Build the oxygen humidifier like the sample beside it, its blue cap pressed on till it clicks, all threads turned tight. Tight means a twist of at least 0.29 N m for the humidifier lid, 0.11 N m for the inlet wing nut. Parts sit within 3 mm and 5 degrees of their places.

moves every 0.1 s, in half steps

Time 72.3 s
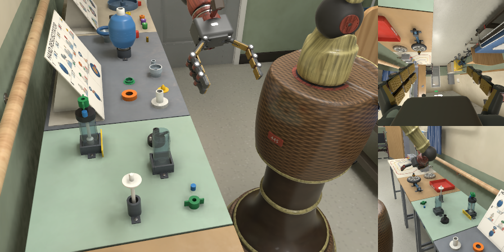C538 R529605426536552423591498541132e572490491

R503498501500500500460
R501496502501496504460
R497496503506490511460
R491494505511480522500
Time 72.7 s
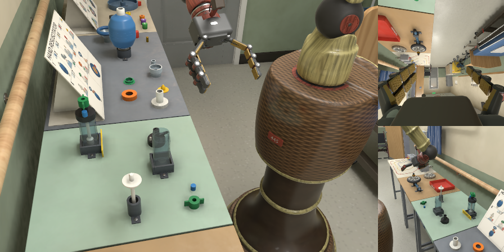C538 R528604426537555425589501545129e573489491

R484494509519470532500
R472492511522460543460
R458492514525452551460
R445498512524448553460
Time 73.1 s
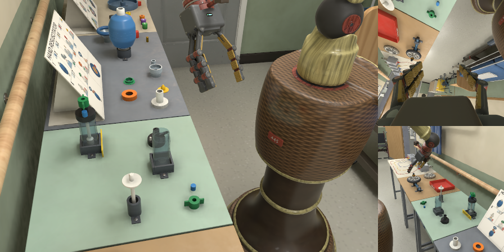C538 R521604428536576446570516570096e577487488

R435502506522448554460
R427510501520446555460
R420516494517446553460
R417526485515446552467
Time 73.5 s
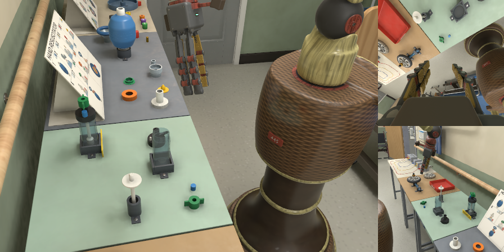C538 R506607428521593469531524592059e575487484

R414532475515446552500
R413538465512444551500
R415542458512446549500
R418546449509446547500
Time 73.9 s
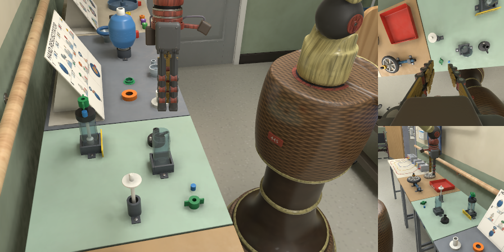C538 R488615421498598481487518597040e569491477

R421546439509448547500
R431542438508450544500
R442536439506456538500
R457526451504466530500
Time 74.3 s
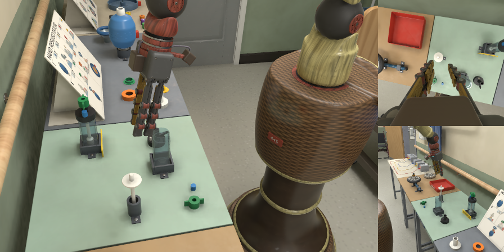C538 R474623408477596483452504588040e564496468

R472520465500478521500
R485508480500486513500
hold
hold
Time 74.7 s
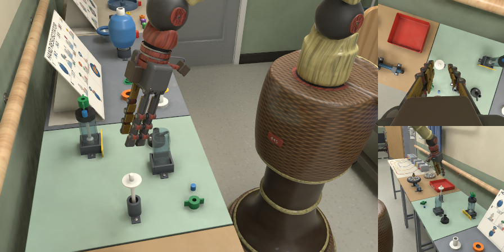C538 R471626404472594481444500583040e562499465

R504500505498502501500
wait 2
R501496502
hold
R501494504
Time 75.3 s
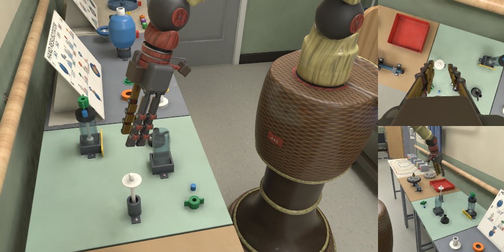C538 R471626404471594481445500583040e562499465

hold
R501494504
hold
hold
R501500502
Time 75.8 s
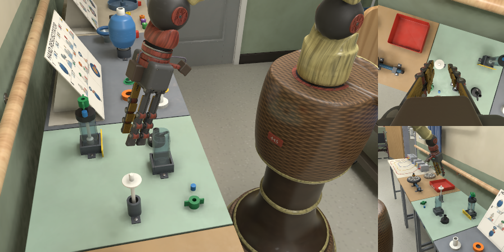C538 R471625404471594481445500583040e562498466

R501514502e492524496
R501532504e494542496
R501550504e492556494
R501550502e492554494
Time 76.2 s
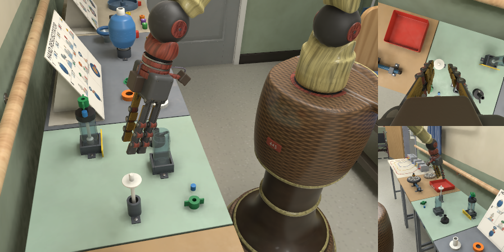C538 R471633404471594481445500583040e562505466

R501548502e492552494
R501540502e494548496
R501522502e497538499
hold
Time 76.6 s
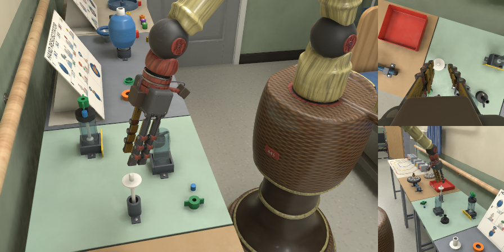C538 R471641404471594481445500583040e562513466

hold
hold
hold
hold
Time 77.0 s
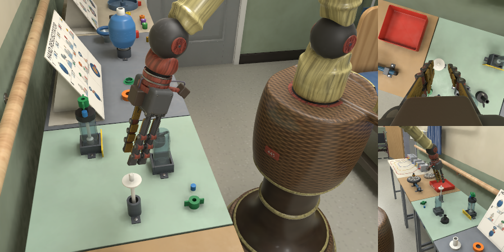C538 R471640404471594481445500583040e562514466

R501510497
R500522494500498500500
R498538488
R494546483
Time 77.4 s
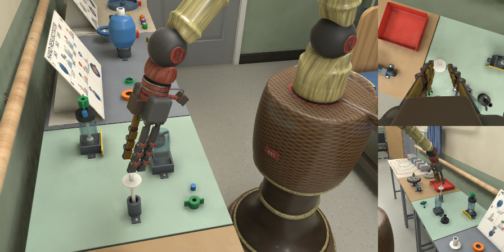C538 R471646402472594481444500583040e560516464

R493546485500498500500
R492538490
R494524496
R497514499
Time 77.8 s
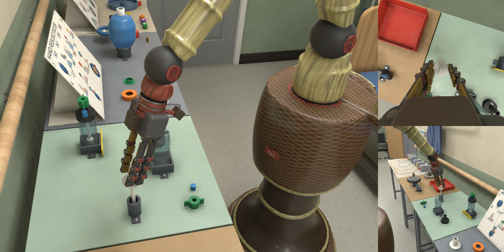C538 R469653400472594481443500582040e556521460

R498504501
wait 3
R501496502500500500460
hold
hold
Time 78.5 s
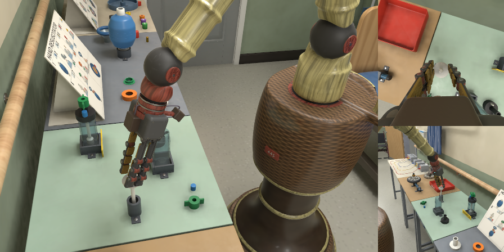C538 R469654400472594481443500582040e555521460

hold
hold
hold
hold
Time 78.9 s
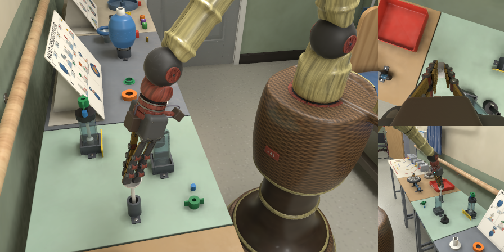C538 R469654400472594481443500582013e555521460

hold
hold
hold
hold
hold
